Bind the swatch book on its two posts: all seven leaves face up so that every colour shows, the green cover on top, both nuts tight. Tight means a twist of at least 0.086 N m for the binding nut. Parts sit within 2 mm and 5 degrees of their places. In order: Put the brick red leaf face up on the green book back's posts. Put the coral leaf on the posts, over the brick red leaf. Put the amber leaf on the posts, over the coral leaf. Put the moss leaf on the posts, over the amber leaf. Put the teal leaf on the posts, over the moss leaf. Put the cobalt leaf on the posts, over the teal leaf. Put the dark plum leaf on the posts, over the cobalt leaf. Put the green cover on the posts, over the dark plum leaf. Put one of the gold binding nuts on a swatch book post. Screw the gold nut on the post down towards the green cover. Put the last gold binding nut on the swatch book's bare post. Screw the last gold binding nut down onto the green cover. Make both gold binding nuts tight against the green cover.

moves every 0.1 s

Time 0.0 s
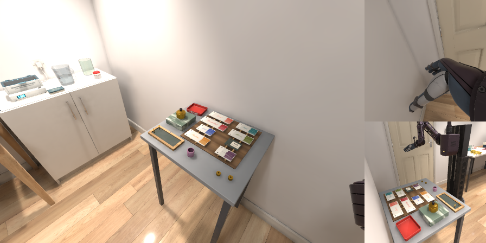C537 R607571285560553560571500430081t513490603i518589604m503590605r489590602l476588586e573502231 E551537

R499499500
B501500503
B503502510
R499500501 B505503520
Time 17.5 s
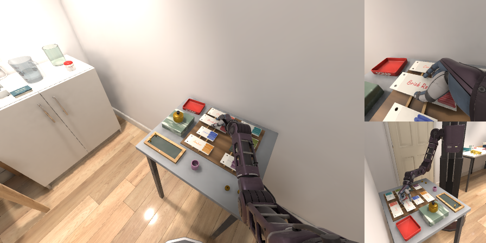C546 R542643387442569543559500580026t513511604i513563605m505537555r492534550l482533545e549619282 E490547

R484476478t500506500i500494500m500501499r500501498l500501499
R476485467500499499500i500494499m500501500r500501499e501513474
R471494459t500508500i500492499m500500501r500502500e507514466
R469499456t500509499i501491498r500501500l500501500e507513464
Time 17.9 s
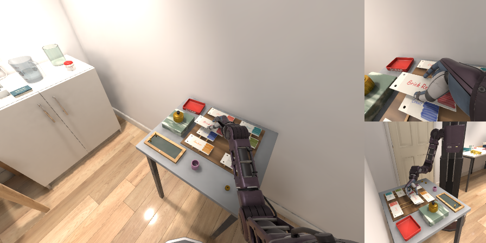C546 R533635375443570543559499581027t513511605i513563605m505538554r492535549l482534544e548624272 E490547

R467500455t500511498i501490498m500500499r500501499e506510465
R467500456499499500500t500512498i501489498l500501499e506507467
R467501457t500513498i501488498e504506470
R463501462r499501499e502504477
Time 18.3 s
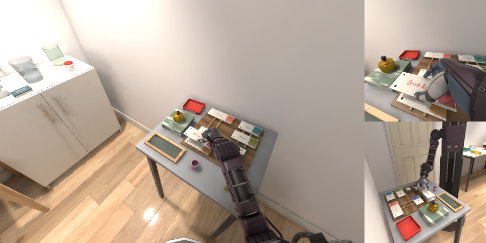C546 R519635356443570542559500581027t513511604i513563605m505538553r492536548l482535543e550628258 E490547

R458501469e501502488
R451502483500499500500t501511499i501489498e497500504
R449504496t501507500i501493499e491498519
R453504505t501506499i501494499m500500501r500500501e489496526
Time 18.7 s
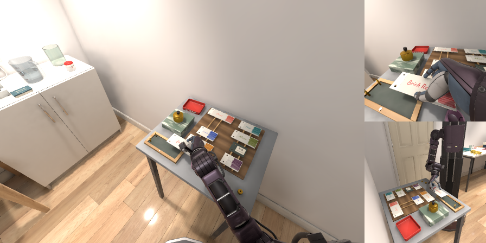C546 R502635349443570542559500581027t512511604i512563605m505538553r491536547l482535543e547628258 E490547

R460503507r500499501l500499501e489495527
R471501506t500507499m500500502r500499502e492495522
R481500504t500506500e493497514
R490500502l501500501
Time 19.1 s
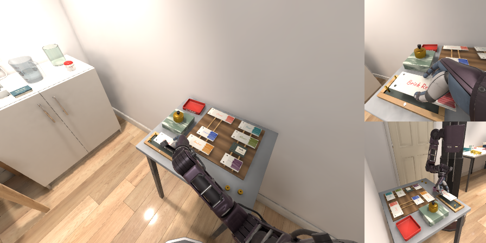C546 R486637351443570542559500581027t513511604i513563605m505538555r491535549l481534544e543626267 E490547

hold
Rm500499501
hold
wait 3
R500501500
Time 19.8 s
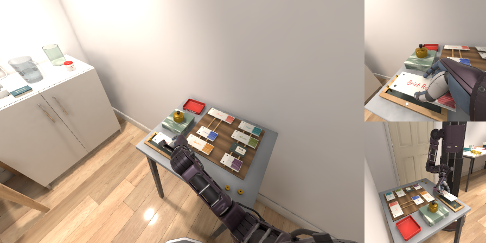C546 R485637351442570541558500581027t513511605i513563605m505537556r491535549l482534545e543626268 E490547

hold
hold
hold
R493500503
R488501506499500499500
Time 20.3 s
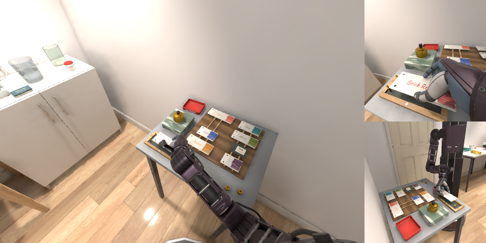C546 R485637352442570541558500581027t513511605i513563605m505537556r491535549l482534545e542626268 E490547

R485501508
R485501508499500500500
R488501506
R493501503
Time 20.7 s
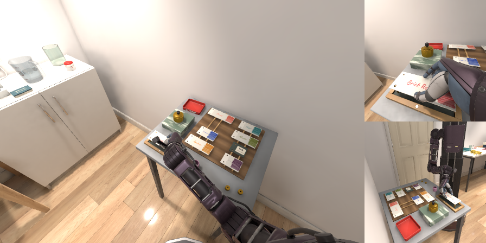C546 R479638355443571540558501581027t513511605i513563605m505537556r491535549l482534545e537625271 E490547

R497501501
R499502500
R499503500
R499504500
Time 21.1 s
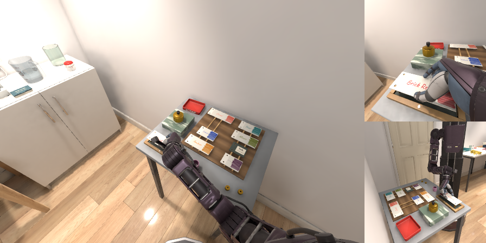C546 R478639356442571540558501581027t513511605i513563605m505537556r491535549l482534545e536625272 E490547

R500504499
R500504499
hold
hold
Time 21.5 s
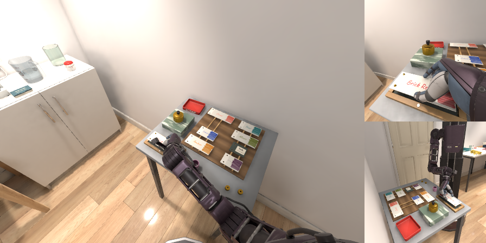C546 R479640356443571540558501581027t513511605i513563605m505537556r491535549l482534545e536625271 E490547

hold
R499502500
R499504500
R499505499e503499502
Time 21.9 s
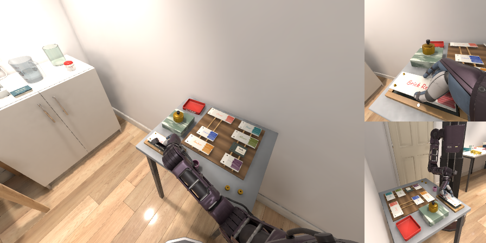C546 R478641356443571540558501581027t513511605i513563605m505537556r491535549l482534545e536625271 E490547

R500506499e506498504
R500505500e506498505
R499505500e505499505
R499504499e503499503
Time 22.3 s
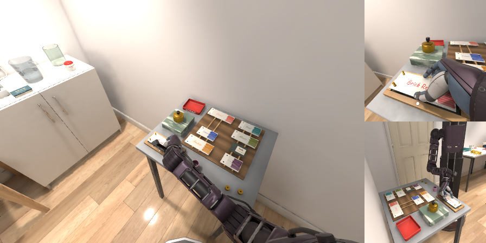C546 R478643356443571540558501581027t513511605i513563605m505537556r491535549l482534545e538625273 E490547

Ri500495499l500500501
Rt500503500i500498500m500500502r500500501
Rt500499500i500505500m500500504r500500503l501499503
Rt500495500i500510500m500500505r500499505l500500503
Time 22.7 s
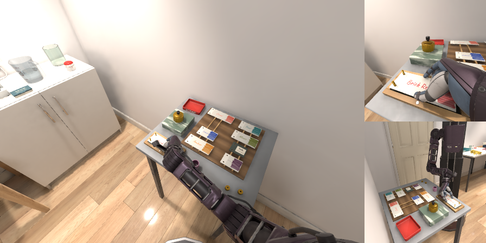C546 R479644356443571540558501581026t513511605i513564605m505536558r491535551l482534546e539625273 E490547

Rt500494500i500510500m500500505
Rr500499503l500500501
Ri500502500l500500501
hold
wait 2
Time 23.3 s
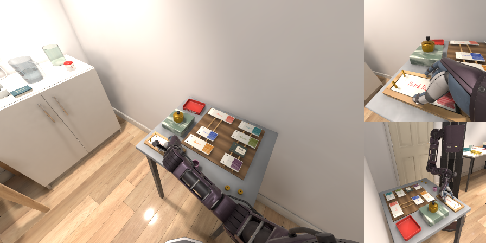C546 R479644356443571540558501581037t513505605i513573605m505536563r491534555l482534549e539625273 E490547

R500491499
R503481499
R517478498500501500500
R532482497501501500500
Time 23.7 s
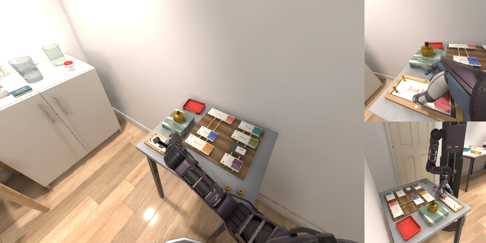C546 R482638355443571541559501581037t513505605i513573605m505536563r491534555l481534549e541624273 E490547

R544490500502500501500e540497495
R550497506e545493496
R550500516e539489501
R546501526501501500500e532486508
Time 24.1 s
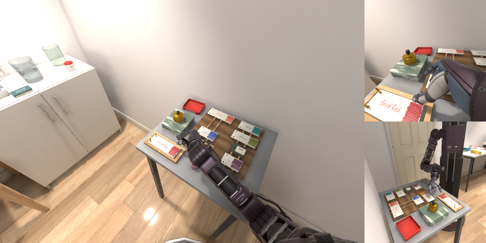C546 R502635358442570542559500581037t513505605i513573605m505536563r491534555l481534549e558622272 E490547

R542502533
R539502536500500500500
R539501537
R539501536
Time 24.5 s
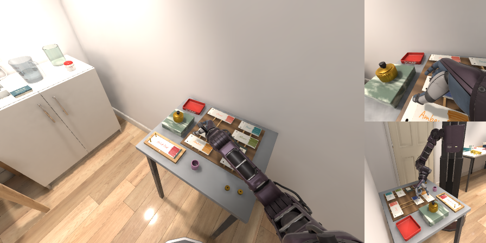C546 R520636373442570542559500581037t513505605i513573605m505536563r491534555l481534549e567615278 E490547

R540501537
R538501536
R539501536e509476524
R538501535
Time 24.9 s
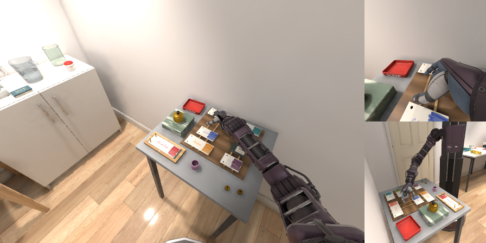C546 R537637389442569542559500581037t513505605i513573605m505536563r491534555l481534549e572606287 E490547

R535500532
R530500528
R522500520
R515499513
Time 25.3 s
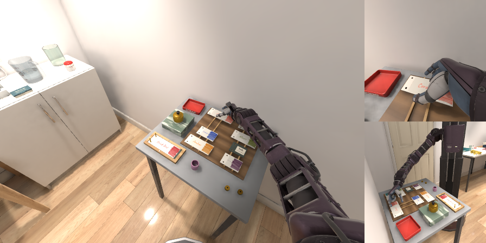C546 R551638401442569542559500581037t513505605i513573605m505536563r491534555l481534549e570597297 E490547

R507499506
hold
hold
hold
hold
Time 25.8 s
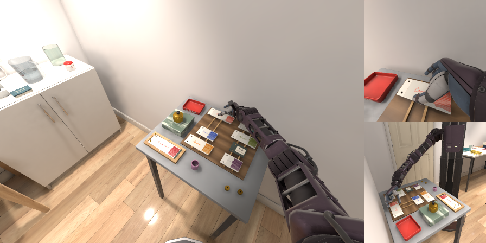C546 R553638403442570542559500581037t513505605i513573605m505536563r491534555l481534549e570595299 E490547

hold
hold
R499498498
hold
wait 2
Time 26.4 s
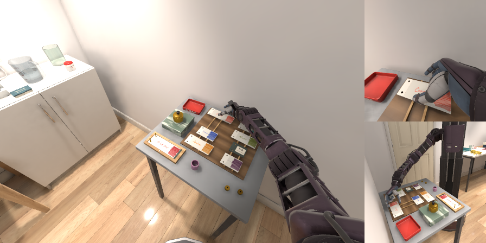C546 R553637403442570542559500581037t513505605i513573605m505536563r491534555l481534549e570595299 E490547

R499506499
R499512499
R499514499500501500500
R500512499
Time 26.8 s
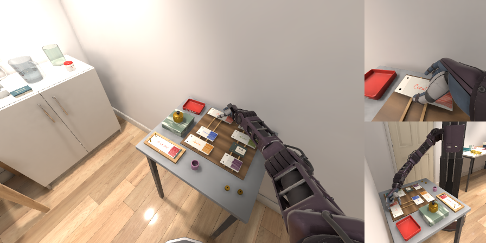C546 R553643403442570543560500580037t513505605i513573605m505536563r491534555l481534549e568596300 E490547

R500509498
R499505499
R499502499
hold
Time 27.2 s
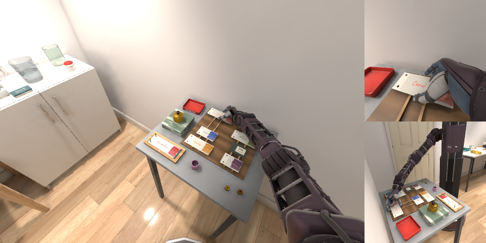C546 R553645403442570543560500580037t513505605i513573605m505536563r491534555l481534549e566596300 E490547

hold
Rt500504500i500495500l501499501
R499499499
R499500499
Rt500503500i500495500
Rt500499500i500499500
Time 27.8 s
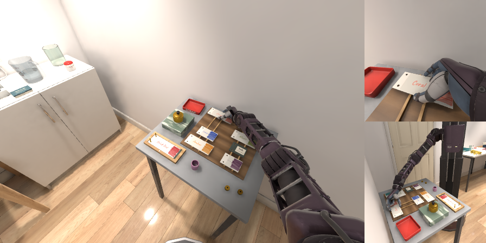C546 R553645403442570543560500580032t513508605i513568605m505536563r491534555l482533550e566596301 E490547

Rt500504500i500495500m500500499
Rt500509499i500491499m500500497r500500498l500500498
Rt500510499i501489499
Rt500512498i501488498m500500497r500500497
Rt500512499i501488498m500500497l501500498
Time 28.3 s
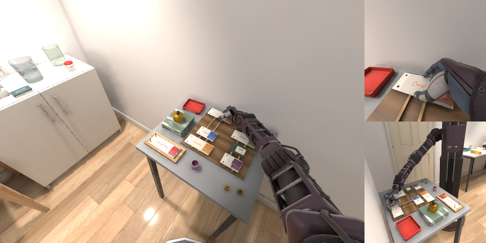C546 R553645403442570543560500580026t514512604i513564605m505537560r491534554l482533548e566596301 E490547

Rr500500498
Rm500500497r500500498l501501498
Rr500500498l500500498
R499498499m500500497r500500498
R498491499r500500498l500500498
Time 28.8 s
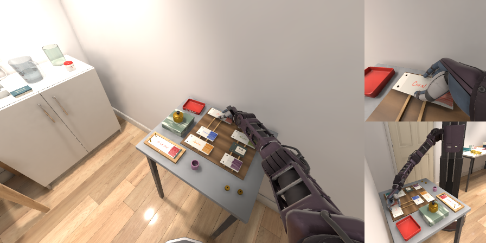C546 R553645403442570543560500580026t513512605i513564605m505537555r492534550l482533545e566596300 E490547

R497482497t500509499i501490499m500500498r500501498
R491477488t499506499i500494499m500501498
R484477477500499500500t500504499i500495499m500501500l500501500
R476485467t500506499i500494499r500501500
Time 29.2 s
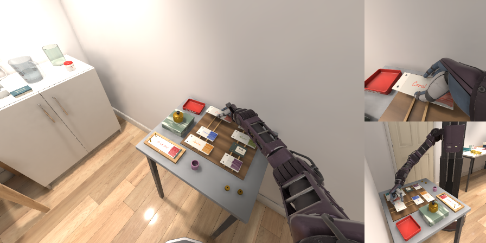C546 R548636397442570542559500581027t513511604i513564605m505537554r492535549l482534544e572599294 E490547

R470494461t500507499i500493499
R468498458t500509499i501492499r500501499e509519471
R468499458t500510499i501491499m500500499l500500499e506516474
R467500457500499499500t500511499i501489498
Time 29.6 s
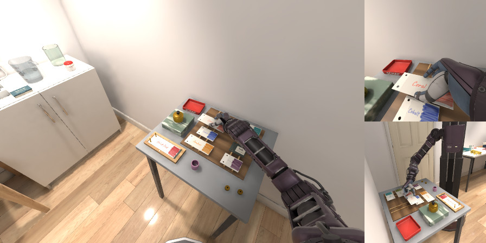C546 R535635379443570543559500580027t512511604i513564605m505538554r492535548l482534544e576607282 E490547

R467501458t501512499r500501499l500501499
R467501458m500500499
R467500458
R467500459499499500500e493514480
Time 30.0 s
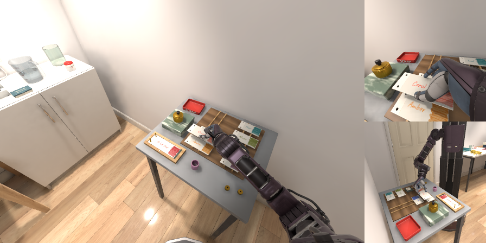C546 R521635361443570542559499581027t513511605i512564605m505538553r492536547l482535543e574614271 E490547

R465501460e490514482
R461501466
R457501475
R452502488t500510499i501491499
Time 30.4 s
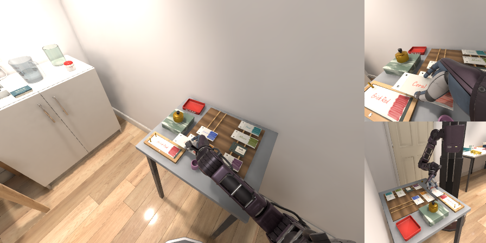C546 R504635349443571542559500581027t513511605i512564605m505538553r492536547l482535543e565621266 E490547

R451502500t500506499i501494499e460510511
R454502507t500505499i501496499m500500502r500499501l501499501
R462501508
R472501506m500500503r500499502l501499502
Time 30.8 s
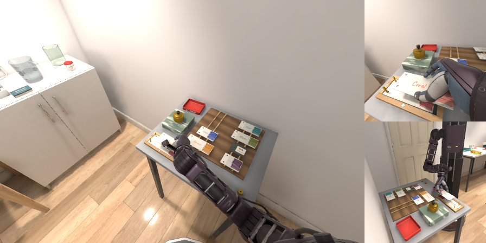C546 R487636351443571541559500581027t513511604i513564605m505538554r492535548l482535544e549624270 E490547

R482500504i500495500
R491500501t500506500i500493500m500500501l500500501
R497500500t500508499i500492499m500500499r500500499
Rt500506500i500493499l500500499
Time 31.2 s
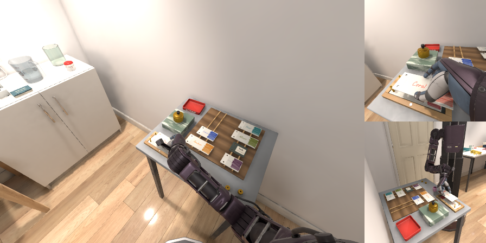C546 R483636352443571541559500581027t513511604i512564605m505538555r492535549l482534545e544625272 E490547

Rt500505500i501496499
Rm500500501r499500500
Rr500500501l500500501
R500500500
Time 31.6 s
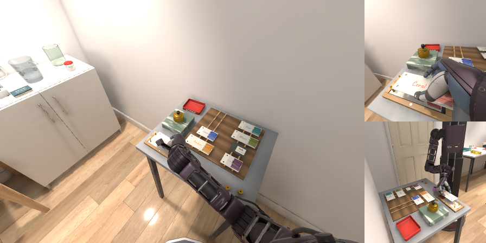C546 R483636352443571541558500581027t513511605i513564605m505538556r492535549l482534544e544625272 E490547

Ri500495500
Rt500506499i500493499
Rt500508499i500492499m500500499r500500499l500500499
Rt500504499i500495499
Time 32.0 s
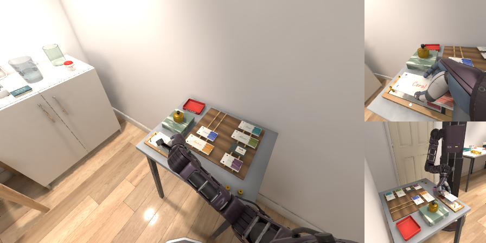C546 R483636353443571541558500581027t512511605i512564605m505538555r492535549l482534545e544625272 E490547

hold
R497500502m500499501r500500501l501500501
R492501504
R487502506
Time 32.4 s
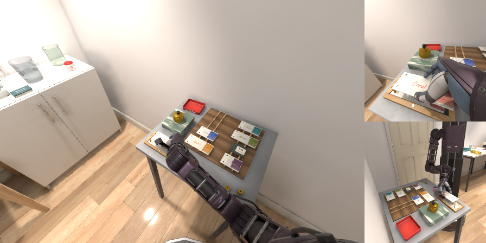C546 R481637354443571541559500581027t512511604i512564605m505537556r492535550l482534545e543624273 E490547

R486503508
R487502507499500500500
R491501504t501506500
R495502502t501507500i501494500
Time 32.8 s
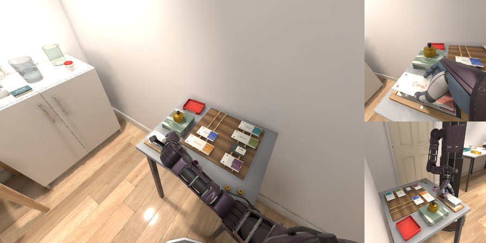C546 R477638357443571541559501581027t513511604i512564605m505537556r492535550l482534545e538624275 E490547

Rt501508499i501493499m500501499r499500499l500500499e501499503
R499502499t500505500i501496500
R500503499
R499504499
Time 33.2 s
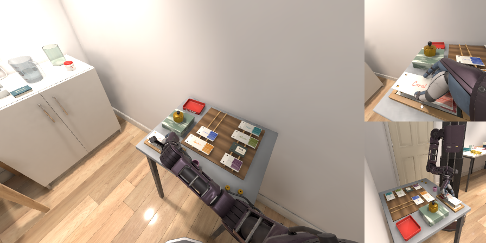C546 R477639357443571541559501581027t513511605i513564605m505538555r491535549l482534544e538624275 E490547

R499504500m500499501r500500501l500500501
R499503500
hold
R500500499
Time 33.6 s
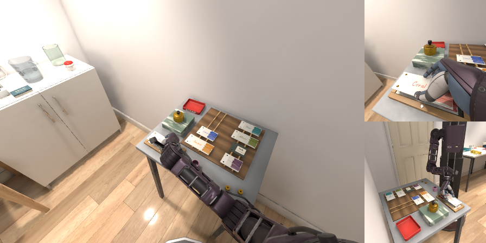C546 R477640357443571541559501581026t513512605i513564606m505537556r491535550l482534545e538624275 E490547

hold
hold
R499502500
R500504499
R500505499
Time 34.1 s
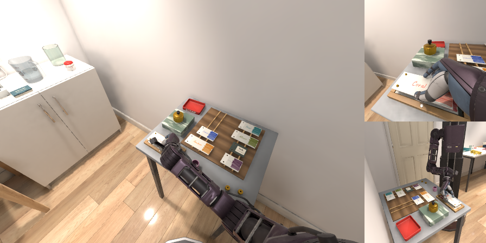C546 R477641357443571541559501581026t513512605i513564606m505537556r491535550l482534545e538624275 E490547

R500505499
R499505499
R499505499
R499504499
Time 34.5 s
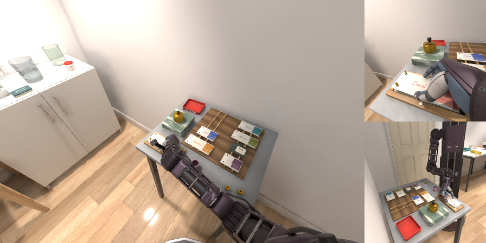C546 R477643357443571541559501581026t513512605i513564606m505537556r491535550l482534545e538624274 E490547

R499503500
Rt500502500i500499500m500500502r500500501l501500501
Rt500497500i500505500m500500504r500499504l501499502
Rt500494500i500509500m500500505l500500503
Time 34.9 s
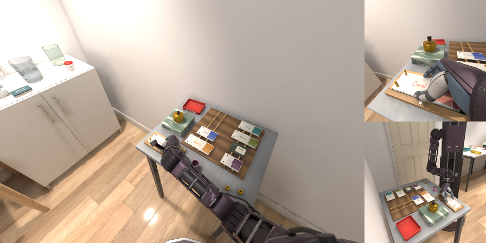C546 R477644357443571541559501581026t513512605i513564606m505536557r491535551l482534546e538624274 E490547

Rm500500505r500499504
Rr500500502l500500501
Rt500498500r500500502l500500501
hold
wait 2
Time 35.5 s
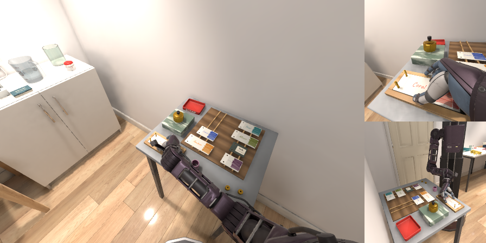C546 R477644357443571541559501581037t513505605i513573606m505536563r491534556l481534549e538624274 E490547

R500490499l501499500
R503481499
R516480499e516497504
R530484500501500500500l500500501e528497501
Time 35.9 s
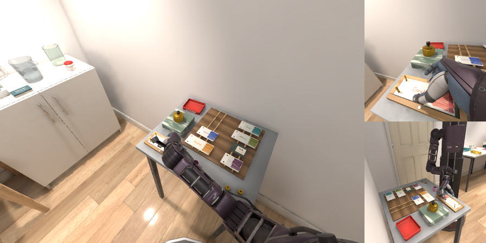C546 R480638356443571541559501581037t513505605i513573606m505536563r491534556l482533549e541624275 E490547

R542492500l500500501e537497495
R549499500e542496491
R551502500e544493489
R550502500501501501500e543491488
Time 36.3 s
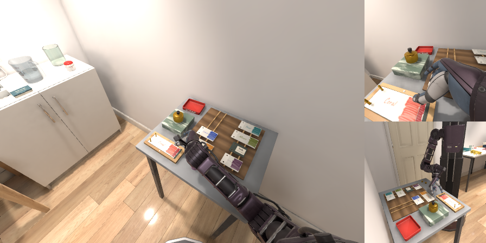C546 R500637356442571541559500581037t513505605i513573606m505536563r491534556l482533550e558622271 E490547

R546502500
R538502500
R528501500
R518501500
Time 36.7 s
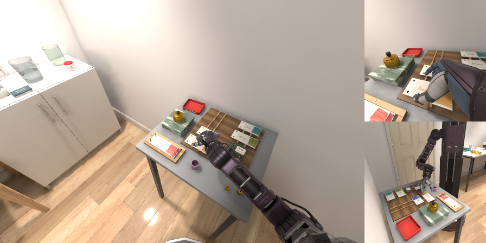C546 R517637356442570542559500581037t513505605i513573606m505536563r491534556l482533550e571618267 E490547

R509501500
hold
hold
hold
hold
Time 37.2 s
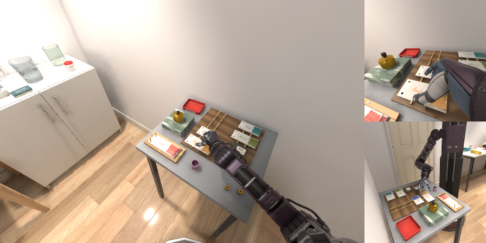C546 R520638356442570542559500581037t513505605i513573606m505536563r491534556l482533550e573617266 E490547

R498506500
R498512500
R498514499
R498513499t500504500i500496500
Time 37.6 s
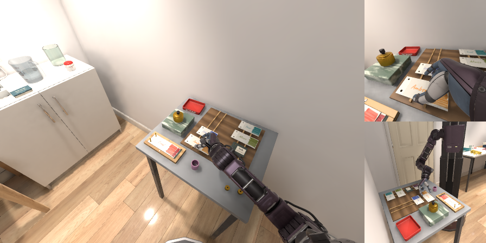C546 R519642356442570543559500581037t513505605i513573606m505536563r491534556l482533550e572618265 E490547

R498510499
R499506500t500504500i500496500
R500503500t500504500i500496500
Rt500504500i500496500
